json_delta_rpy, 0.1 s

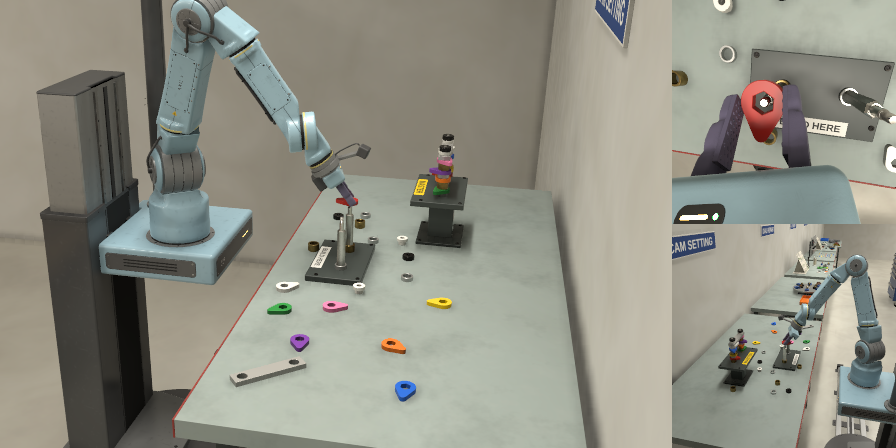R 493 -54 147, 55 16 -82, 28 -96 0, 35. Base. Camera 790 -1773 783, -17 91 -37, 98 20 2

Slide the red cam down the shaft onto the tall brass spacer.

{"arm": {"position": {"x": 0.6, "y": 0.2, "z": -7.8}, "grip": 0.37}}
